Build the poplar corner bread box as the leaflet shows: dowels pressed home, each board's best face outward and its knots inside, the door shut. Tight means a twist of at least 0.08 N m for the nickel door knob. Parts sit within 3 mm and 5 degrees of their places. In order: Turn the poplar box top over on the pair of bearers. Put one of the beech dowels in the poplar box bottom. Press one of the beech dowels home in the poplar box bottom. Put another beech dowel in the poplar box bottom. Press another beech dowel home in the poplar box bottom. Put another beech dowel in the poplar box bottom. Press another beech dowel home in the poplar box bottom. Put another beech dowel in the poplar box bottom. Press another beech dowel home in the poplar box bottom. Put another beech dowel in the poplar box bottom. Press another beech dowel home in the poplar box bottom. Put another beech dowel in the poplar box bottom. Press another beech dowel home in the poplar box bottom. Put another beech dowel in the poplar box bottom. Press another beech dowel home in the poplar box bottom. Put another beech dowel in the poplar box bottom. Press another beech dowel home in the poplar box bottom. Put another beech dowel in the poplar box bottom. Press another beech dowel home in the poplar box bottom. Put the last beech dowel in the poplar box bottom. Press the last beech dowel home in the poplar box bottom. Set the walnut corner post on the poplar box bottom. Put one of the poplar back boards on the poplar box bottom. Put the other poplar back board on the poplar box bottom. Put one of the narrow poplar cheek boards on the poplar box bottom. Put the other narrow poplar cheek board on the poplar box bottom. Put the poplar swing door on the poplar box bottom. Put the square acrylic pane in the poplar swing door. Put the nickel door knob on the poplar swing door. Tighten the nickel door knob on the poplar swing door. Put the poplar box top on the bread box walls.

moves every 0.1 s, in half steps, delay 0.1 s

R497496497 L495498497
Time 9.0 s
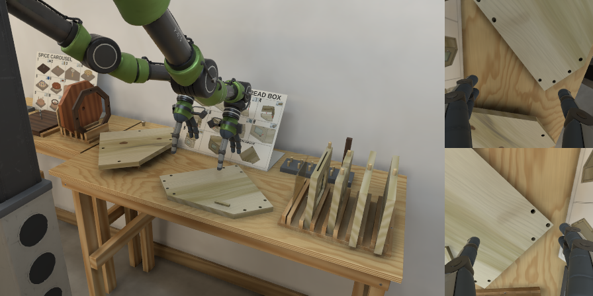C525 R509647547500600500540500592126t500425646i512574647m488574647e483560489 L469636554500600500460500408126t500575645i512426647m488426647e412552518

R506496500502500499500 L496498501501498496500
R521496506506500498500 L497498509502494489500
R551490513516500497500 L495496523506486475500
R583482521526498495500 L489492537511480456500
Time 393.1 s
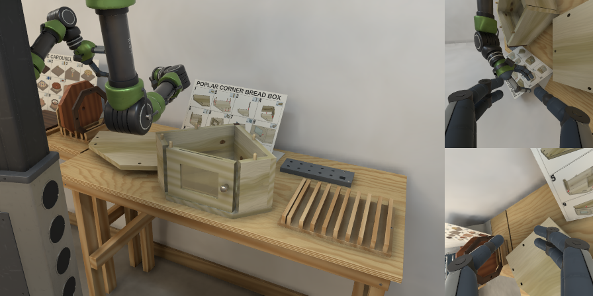C525 R441612610483574565568557454049t500466646i512533646m488533647e442584481 L402581590589546500454587516050t500534646i512467646m488467647e339579513

R527634554438502436500 L477596451432418487500
R525620549445502443500 L477594451432418487500
R518590536457502453500 L479594450431418489500
R512562523470500466500 L479592450431418489500
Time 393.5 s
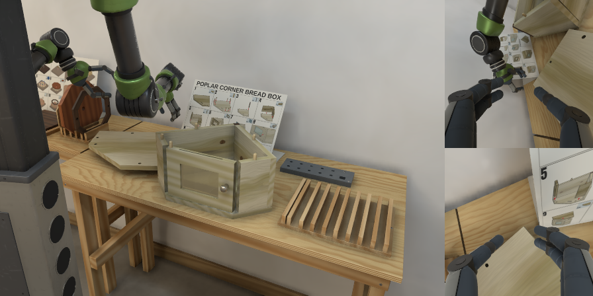C525 R446634618511593536580513441049t500466646i512533646m488533647e443579502 L398596584587544524466587464050t500534646i512467646m488467647e334583497

R508534510 L479592450431418489500
R503514503492500490500 L479592450431418489500
L481590449430418492500
L482590451430418492500
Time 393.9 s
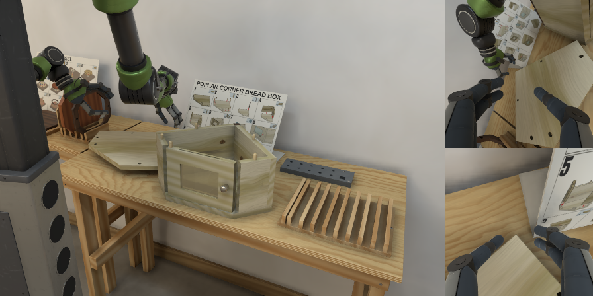C525 R448643621525594523580493441049t500466646i512533646m488533647e442574512 L395611577574552542495567426050t500534646i512467646m488467647e330584484

L480590452430418492500
L478590455430418492500
L478588455430418492500
L480586454432420491500
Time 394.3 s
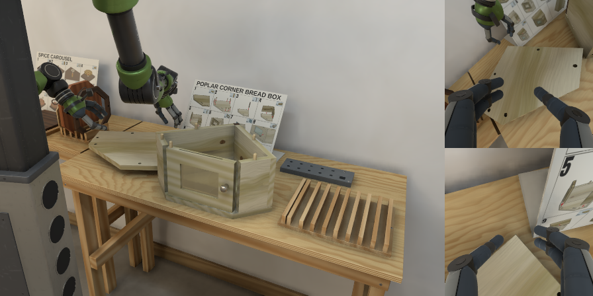C525 R448643621526594523580493440049t500466646i512533646m488533647e442574513 L391626570556567549535535413050t500534646i512467646m488467647e327584476

L482580458436426492500
L483572461442434492500
L488554470456448494500
L491538480467464496500
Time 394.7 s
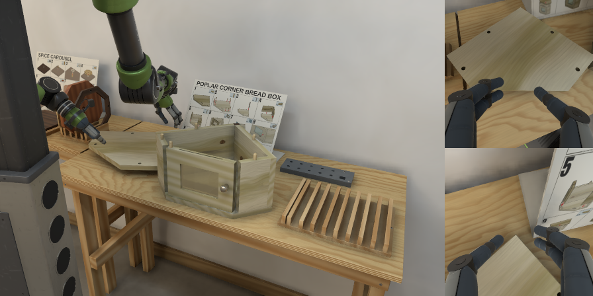C525 R448643621526594523580493440049t500466646i512533646m488533647e442574513 L388639564540582542569503428050t500534646i512467646m488467647e326584471

L496520487
L498510494491490499500
hold
hold
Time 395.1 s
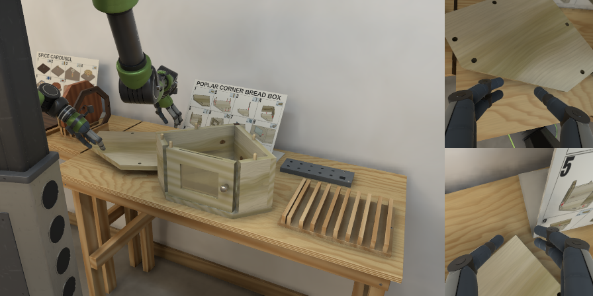C525 R448643621526594523580493440049t500466646i512533646m488533647e442574513 L387644561535587536580493440050t500534646i512467646m488467647e325584471

L499498498
hold
hold
hold
R501500497
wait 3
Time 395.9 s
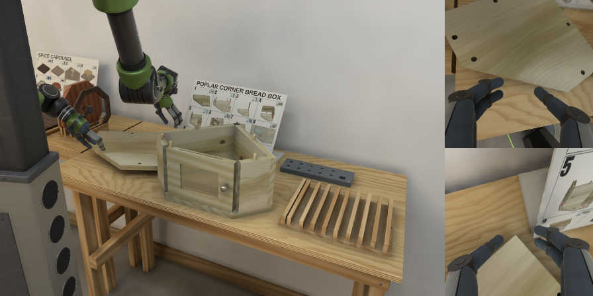C525 R448643621526594523580493440049t500466646i512533646m488533647e442574513 L387644561535587536580492441050t500534646i512467646m488467647e325584471

R499504498 L499504498
R497512499 L499512498
R493524498500498500500 L497526499
R489536498 L496536499500498500500
R488546496 L496544499
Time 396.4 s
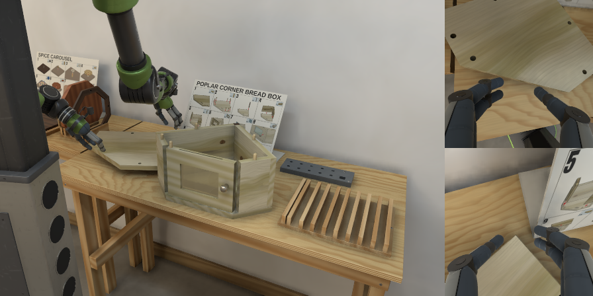C525 R448645621526594523580493441049t500466646i512533646m488533647e442574513 L387647561535587536580492441050t500534646i512467646m488467647e326584471

R487548494500498500500 L498548501
R489546493 L501546502
R491540492 L503542503
R490530491 L506530506
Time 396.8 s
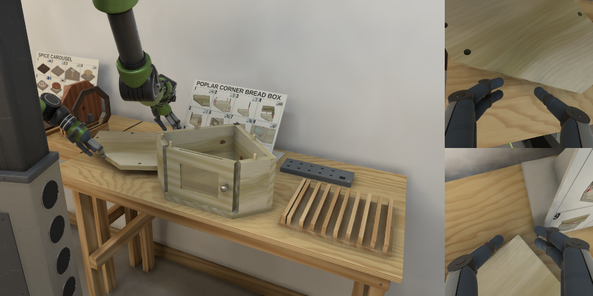C525 R446652621525594523581492441049t500466646i512533646m488533647e442573515 L386653561535587536581492441050t500534646i512467646m488467647e326584472

R489518487 L510518509
R486508484 L512508511
R485502482 L514502510
R484498482 L515500514
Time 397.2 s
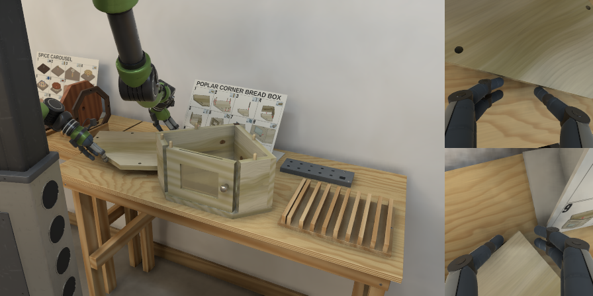C525 R444656619525594523581493442049t500466646i512533646m488533647e441573514 L388657563535587536580492441049t500534646i512467646m488467647e327584475

R485500480 L516498518
R485502480 L517498520t500501500
R484504478i500499500m500497499 L516496522
Rt500509498i500495499m500492498 L515496520
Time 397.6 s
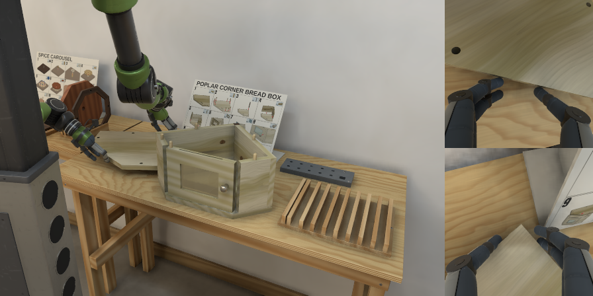C525 R443655619526593524580493441055t500463646i512533646m488538648e440574513 L389658563535587534580492440049t500533645i512467646m488467647e328584477

Rt500516496i500489498m500484497 Li500500501
Rt500525493i500484496m500476495
Rt500527491i500484496m500473494 Lt500502501
Rt500524493i500488497m500475495
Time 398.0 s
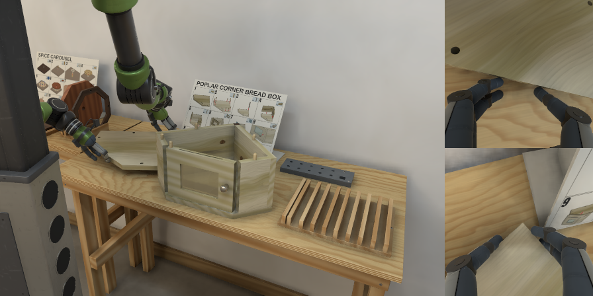C525 R443655619527593525580493440051t500465645i512527645m488541647e440574512 L390658563534588534580492440049t500533645i512467646m488467647e328584477

Rt500520495i500490498m500477496
R486506477t500517496i500493498m500480496 L511494520
R486496477t500516497i500493499m500481497 L511484520
R487482479497496503500t500515497i500494499 L513470519506494498500t500502502i500500502
R486456484497494503500m500481497 L517442520506492498500
R487430487497492503500t500515497 L523414520505490496500
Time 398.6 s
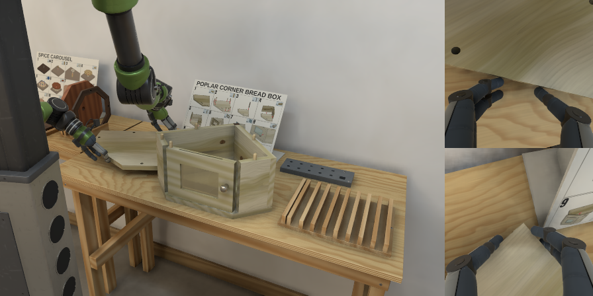C525 R443654619527593525580493441052t500465645i512527646m488541647e440575512 L390658563534588534580492440049t500534645i512467647m488467647e328584477

R491412492497488503500t500514497i500494499m500482497 L532394519505486496500
R492402496496486501500 L539384521505484496500i500499500
R494398502494484502500 L545378521507482496500
R496398506494482502500 L549378521507480496500t500502500
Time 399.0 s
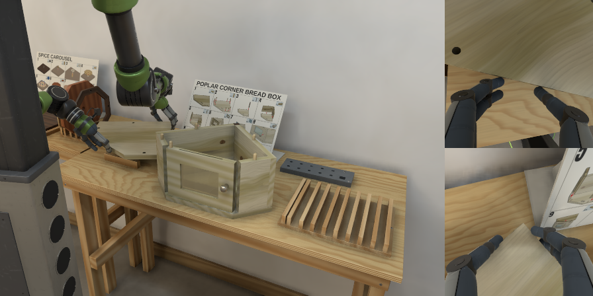C525 R444641621526593526582493444052t500465645i512527646m488541647e441575510 L392645563532588535582493443049t500534646i512468648m488467647e326584475

R499398504495482504500 L553378520507480496500
R500396500495480504500 L555376519506478494500i500498499
R504396494496482501500 L558376514506480494500t500502500
R508396487494482502500 L560376509506480494500
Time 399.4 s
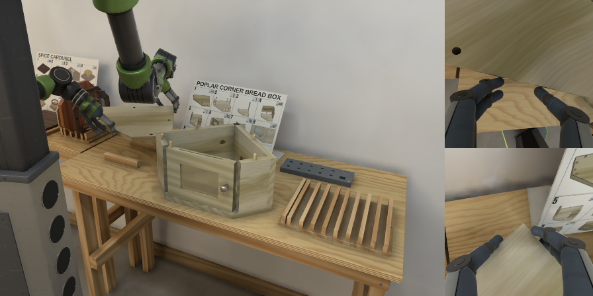C525 R445625625524593528586493450052t500465645i512527646m488541647e442574514 L398629563529588537586494450050t500534646i512468647m488467647e326584475

R513398483494484502500 L561378507507480496500
R514398480494484502500 L561380505507480496500
R514408478494486502500 L558388504507482496500t500501500
R511416477496486501500 L553400506506484494500
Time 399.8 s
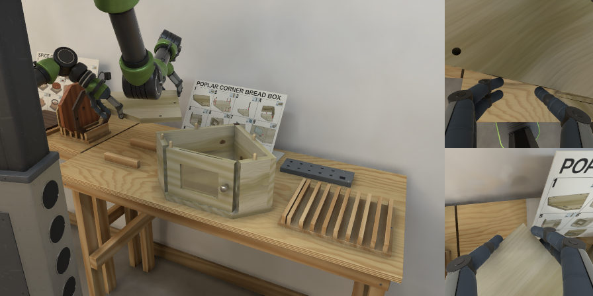C525 R449608626522593530590493457052t500465645i512527646m488541647e444572517 L406612562526588539589494455050t500535646i512467646m488467647e327584479

R507436477 L543420509506486494500
R501456477494490502500 L532440513i500499501
R494476477 L520458514507490496500
hold
